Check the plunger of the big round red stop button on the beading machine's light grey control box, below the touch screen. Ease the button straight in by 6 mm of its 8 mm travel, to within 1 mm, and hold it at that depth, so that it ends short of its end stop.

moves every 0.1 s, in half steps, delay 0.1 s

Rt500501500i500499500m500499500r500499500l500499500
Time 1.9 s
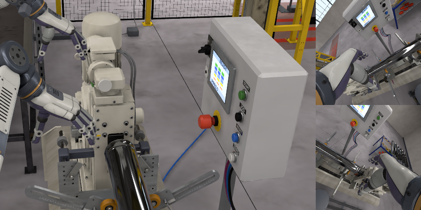C531 R455657479500600500598500522096t515488623i521606624m504606625r487607622l472604602e429641396 L439651567500600500402500478096t515512623i521394624m504394625r487393622l472396602e354642603

R507506512502500495500t500512501i500488501m500488500r500488500l500491505
R518516529502500487500t500511501i500487501l500492504
R532528551505500479500t500515501i500487501m500488500r500489500
R546538571505500472500t500511500i500495500m500489500r500489500l501490504
R554544582507500467500t500511501i500495500m500497500r500493500l500495502
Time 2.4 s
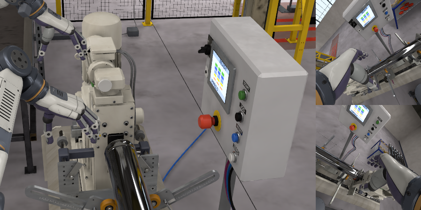C531 R461662487513599503597487522072t515504625i521590626m504591625r488592622l473592608e432640400 L439651567500600500402500478096t515512623i521394624m504394625r487393622l472396602e354642603

R558546585508500464500t500504500m500496500l500496501e519488551
R560546584509500463500i500496500m500497500r500498500e519488556
R559544582509500463500t500511499i500495500m500496500l500499500
R559544582509500463500t500499500i500499500m500499500
R561546581508500464500t500511499i500494499m500496499
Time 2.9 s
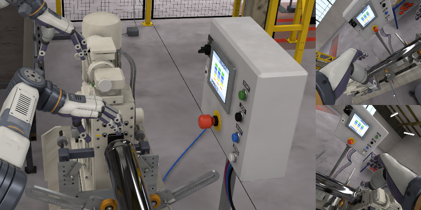C531 R476672508542591509588458520056t515514624i521584626m504586625r488587622l473588609e437638415 L439651567500600500402500478096t515512623i521394624m504394625r487393622l472396602e354642603

R565546581508500464500t500494500i500501500m500499500
R568544581509500463500
R569544580509500463500
R568544579509500463500m500501500
R571542575509500463500
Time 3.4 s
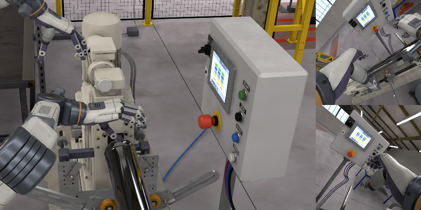C531 R493683529566573514571432516061t515509624i521585626m504585625r488586622l473588609e446641437 L439651567500600500402500478096t515512623i521394624m504394625r487393622l472396602e354642603

R573540574509500463500
R576540572509500463500
R580538570508500464500e540568585
R584534566508500464500e556596569
R588534561509500463500e550602566
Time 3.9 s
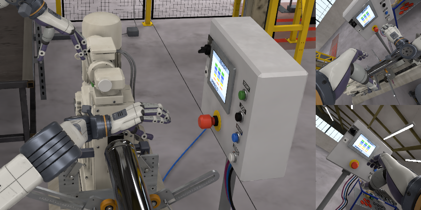C531 R512691547585549519548413511062t515508624i521585626m504586625r488586622l473588609e455656459 L439651568500600500402500478096t515512623i521394624m504394625r487393622l472396602e354642603

R590532551508500466500e516570578
R585522542508500468500e483538589
R569508530506500474500e474524578
R549502519505500479500e482524558
R532498508e489514534
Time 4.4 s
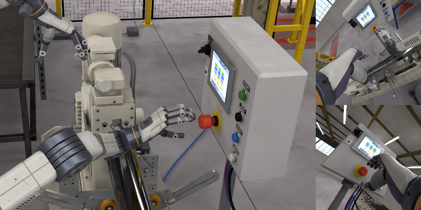C531 R531696557594526521526404506062t515508624i521585626m504586625r488586622l473588609e454668477 L439651568500600500402500478096t515512623i521394624m504394625r487393622l472396602e354642603

R516498500502502495500
hold
hold
hold
R513498502t500501500r500498500l500498500
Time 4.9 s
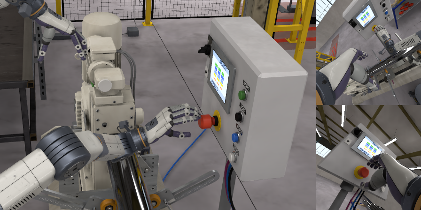C531 R533696557595524521523403506062t515508624i521585626m504586625r488586622l473588609e454669479 L439651567500600500402500478096t515512623i521394624m504394625r487393622l472396602e354642603

R526498506t500508500i500496500m500498500r500494500l500495500
R536500508t500505500m500495500r500496500
R535500506t500504500i500495500r500495500l500496500
R530500504t500502500i500495500m500495500r500496500l500497500
R520498503t500504500i500498500m500499500
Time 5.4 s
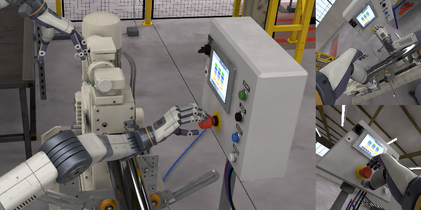C531 R540695559595524521524403505051t515514624i521580626m504581625r488580622l473582609e455673480 L440651567500600500402500478096t515512623i521394624m504394625r487393622l472396602e354642603

R508500502t501516498i500493499m500496499
Rt500504500i500497500m500498500
R500500500t500497500i500499500
Rt499496500m500496500r500495500l500496500
Rm500495500
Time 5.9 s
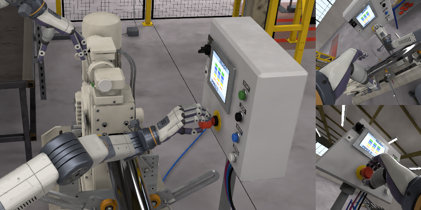C531 R541695559595524521523403506045t515518624i521578625m504578625r488577622l473580609e455674481 L439651567500600500402500478096t515512623i521394624m504394625r487393622l472396602e354642603

Rt500499500m500498500r500495500l500496500
Rt501512498i500493499m500497499l500497500
Rt502526494i500486498m500494498
Rt503535488i499480495m500491497
Rt503531489m500490497l500499500
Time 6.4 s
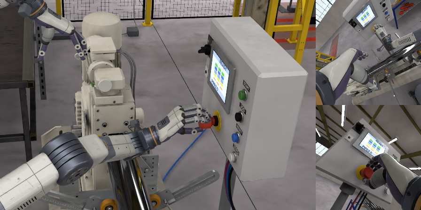C531 R541695559595524521523403506037t515524623i521576625m504576625r488572622l473575609e455674481 L439651567500600500402500478096t515512623i521394624m504394625r487393622l472396602e354642603

Rt503532489i499478495m501488497r500497500l500497500
Rt503531489m501487497
Rt502524493i499482497m501490498
Rt502521494i499484497m500491498
hold
R507500501t502523493i499485497m500492498
R517500502
R517500502t502525492m501491498
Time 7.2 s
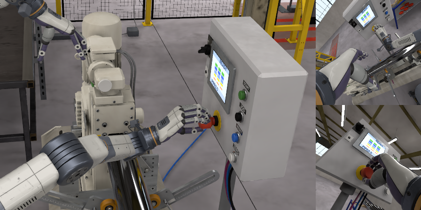C531 R541695559595524521523403505037t515524624i521575625m503576625r488570622l473572609e455675481 L439651567500600500402500478096t515512623i521394624m504394625r487393622l472396602e354642603

R509500500t503528491i500483496m501491498
R504502500t503532489i500481496m501490498
Rt503534488
hold
Ri499480495
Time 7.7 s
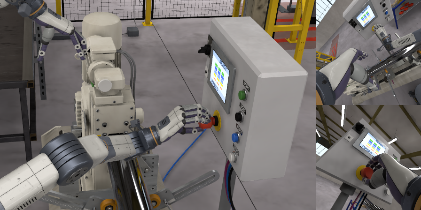C531 R541695559595524521523403505036t515524624i522575625m504575625r488570622l473572609e455675481 L439651567500600500402500478096t515512623i521394624m504394625r487393622l472396602e354642603

hold
hold
R507500501
R513500502
R515502503
R510502501
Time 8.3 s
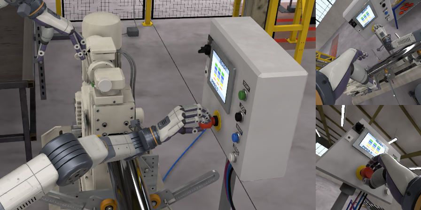C531 R542695559595524521523403505036t515524624i522574625m504575625r488570622l473572609e455675481 L438651567500600500402500478096t515512623i521394624m504394625r487393622l472396602e354642603

R504502500
hold
R507502501
hold
hold
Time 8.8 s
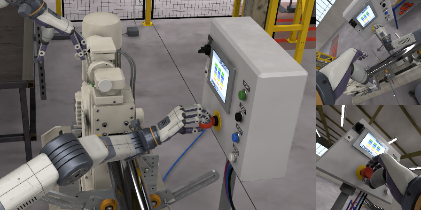C531 R542695559595524521523403505036t515524624i522574625m504575625r488570622l473572609e455675481 L439651567500600500402500478096t515512623i521394624m504394625r487393622l472396602e354642603

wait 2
R510502501
R515502503
R513502502
R505502502
R500502500
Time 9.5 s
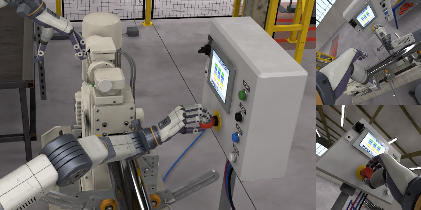C531 R542695560595524521523403505036t515524624i522574625m504575625r488570622l473572609e455675481 L439651567500600500402500478096t515512623i521394624m504394625r487393622l472396602e354642603

hold
hold
Rt503530489i499482496m500490497
Rt502523493i499486497m500492498
hold
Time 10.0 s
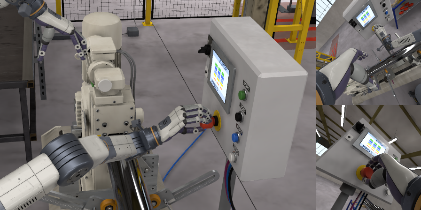C531 R542695559595524521523403505036t515524624i522575625m503576625r488570622l473572609e455675481 L439651567500600500402500478096t515512623i521394624m504394625r487393622l472396602e354642603

hold
R503500501
R507500501
hold
R500500500t502526492i499484497m501491498
R497500499t503530490i499482496m501490498
R500500500t503532488i499481495m501490497
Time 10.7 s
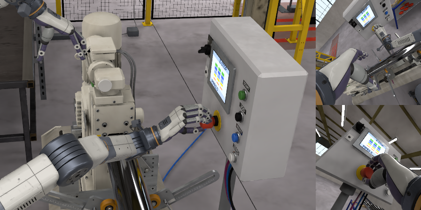C531 R542695560595524521523403505036t515524624i521575625m504576625r488570622l473572609e455675481 L439651567500600500402500478096t515512623i521394624m504394625r487393622l472396602e354642603

hold
hold
Ri499481496
Rt502524492i499485497m500492498
Rt502522493
Ri499485497
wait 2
R502500499
R504500500
R507500501
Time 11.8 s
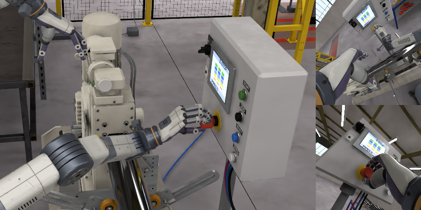C531 R542695560595524521523403506037t515524624i521575625m503576625r488570622l473572609e455675481 L439651567500600500402500478096t515512623i521394624m504394625r487393622l472396602e354642603

Rt502525492
R502500499t503528490i499483496m501491498
R497502499t503532489i499481496m501490498
Rt503530490i499482496
Rt502523493i499486497m501492498
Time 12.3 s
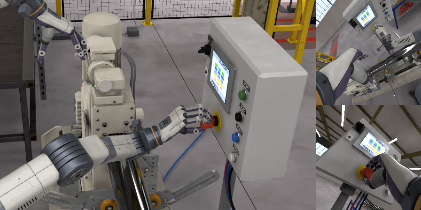C531 R542695560595523521523403505036t515524624i521575625m503576625r488570622l473572609e455675481 L440651568500600500402500478096t515512623i521394624m504394625r487393622l472396602e354642603

R499500498
hold
Rt502526492i499483497m500491498
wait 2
R500500500t502528491i499482496m501490498
R502500499t503531488i499480495m501489497e496496505
Rt503533487i499479495
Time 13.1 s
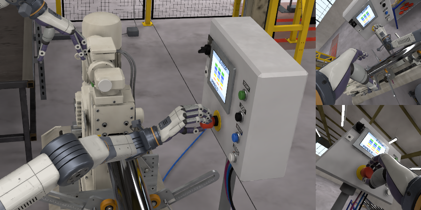C531 R542695560595524521523403506036t515525624i521576625m503576625r488570622l473572609e455675481 L439651567500600500402500478096t515512623i521394624m504394625r487393622l472396602e354642603

Rt502525492i500483497m501491498
R502500499501500502500t502522493i500485497m501492498
hold
R503500501
hold
R503500501t502525492
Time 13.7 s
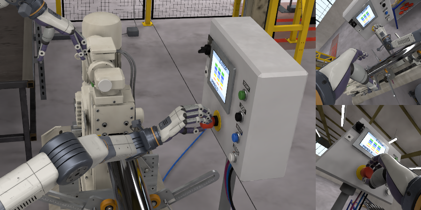C531 R542695560595524521523403505036t515524624i521575625m503576625r488570622l473572609e455675482 L439651567500600500402500478096t515512623i521394624m504394625r487393622l472396602e354642603

Rt502523493
Rt502525492
Rt502528490i499483496m500491498
Rt503531489i498481496m500490498
Rt503533487i498480495m500489497
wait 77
R502500499
Rt502525492i500485497m501492499
R499500498t500509498i500495499m500497499
Rt500499500i500501500m500501500r500501500l500501500
R500500500t500497500i499503500m500503500r500504500l500504500
Rt500495500i499505500m500505500r500506500l500506500
Rt500490500i500506500m500507500r500509500l500508500
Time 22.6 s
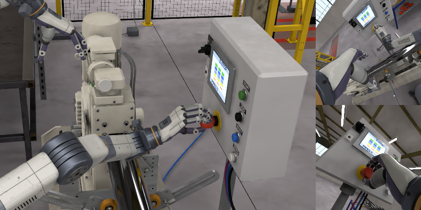C531 R542695560595524521523403505041t515522624i521578625m503578625r488572622l473574609e455675482 L439651568500600500402500478096t515512623i521394624m504394625r487393622l472396602e354642603

Ri500504500m501503500l500506500
Rt500495500i500499500m501498500
R498500501t500494500i500503500m501503500r500508500l500507500
R487500498t500490500i500509500m500509500r500512500l501509499
R469500494
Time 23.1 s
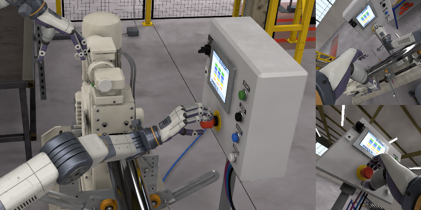C531 R542695559595524521524403505061t515509624i521585625m504585625r488585622l473587609e455674481 L439651567500600500402500478096t515512623i521394624m504394625r487393622l472396602e354642603

R445500487e495466482
R424500482l500501500e494460476
R411500480e493458472
R407500480l499501500e493462474
R422500483l499502499e496472480
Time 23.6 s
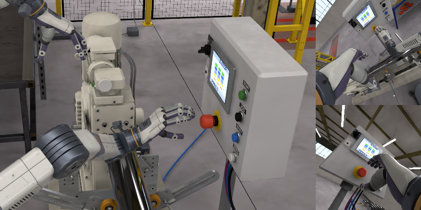C531 R524695555595524521523403505073t515503624i521591625m504591625r488591622l473591609e453665476 L439651567500600500402500478096t515512623i521394624m504394625r487393622l472396602e354642603

R441500489e497482486
R469500494
Rl500501500
hold
hold
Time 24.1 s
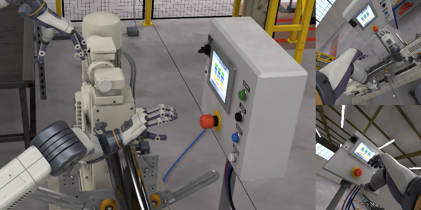C531 R516695553595524521524403505073t515503624i521591625m504591625r488591622l472593608e453662474 L439651567500600500402500478096t515512623i521394624m504394625r487393622l472396602e354642603

hold
hold
hold
hold
hold
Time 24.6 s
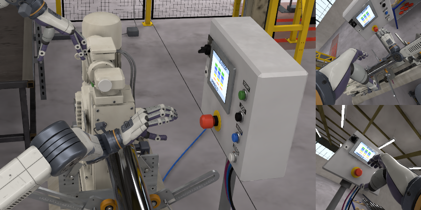C531 R516695554595524521524403505073t515503624i521591625m504591625r488591622l472593608e453662474 L439651567500600500402500478096t515512623i521394624m504394625r487393622l472396602e354642603

hold
hold
hold
hold
hold
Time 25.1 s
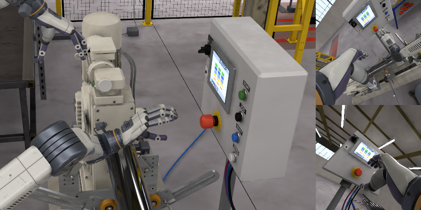C531 R516695554595524521524403505073t515503624i521591625m504591625r488591622l472593608e453662474 L439651567500600500402500478096t515512623i521394624m504394625r487393622l472396602e354642603

done
